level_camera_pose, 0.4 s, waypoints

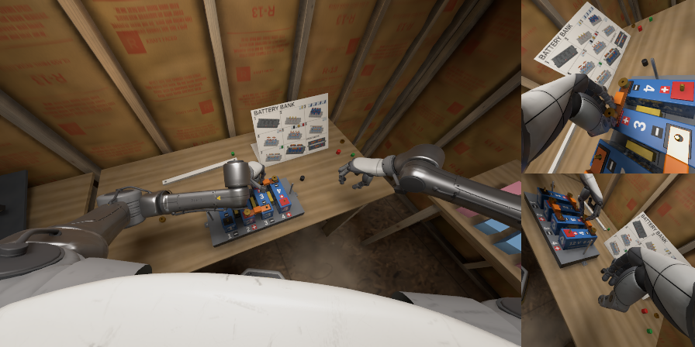R 340 568 350, 0 100 1, -78 -1 63, 29, tips 15 28 134, 26 73 135, 7 73 135, -11 44 71. L -16 634 391, -1 100 0, -40 0 -92, 13, tips 16 -36 133, 29 -65 134, 7 -66 134, -11 -43 65. Base. Head 5 55. Camera 762, 0 82 57, 100 0 0
R585642337500600501422499563029t500500500i500500500m500500500r500500500 L496658348499600500460500408013t500500500i500500500m500500500r500500500 B500500500 E500500

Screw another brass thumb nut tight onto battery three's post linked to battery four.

R586642338500600501422499563028i500500501m500501500r500500499 L496658348500600500405500469000t502481493i494507497m499508497r500498495 E501500
